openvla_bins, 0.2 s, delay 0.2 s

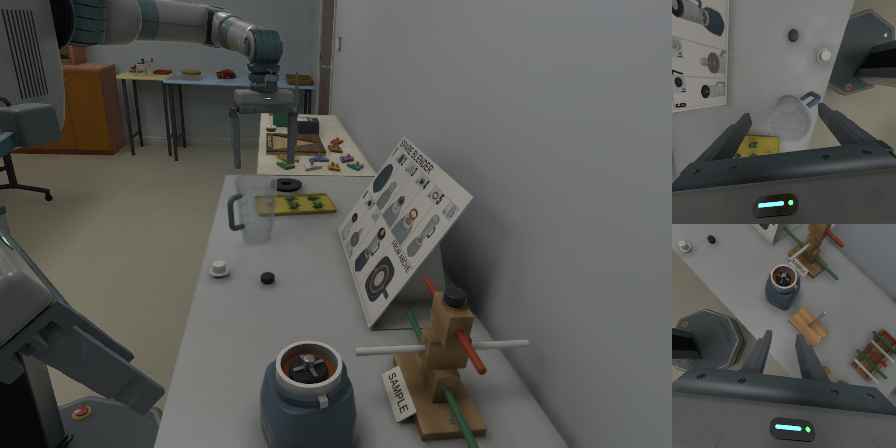R -173 126 364, 29 65 70, 73 32 -60, 44. L -174 -155 1071, -6 91 41, -89 14 -44, 124. Base. Camera 550, 6 -91 -42

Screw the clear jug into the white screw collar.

128 128 128 128 128 128 88 126 133 132 128 128 128 248 128 128 128
